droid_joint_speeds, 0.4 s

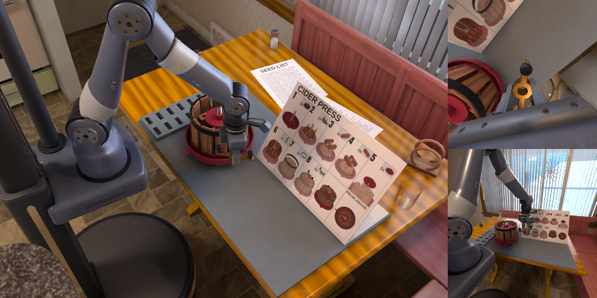R joints 28 32 100 0 48 -7, 411 -190 922, 0 0 -100, -36 -93 0, 33. Torso joints 513. Base. Camera -15 -916 1862, 32 60 -73, 88 -48 0

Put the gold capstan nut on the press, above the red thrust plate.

[-0.52, -0.24, 0.01, -0.01, 0.23, -0.45, 0.78, 0.000, 0.000, 0.000, 0.000]
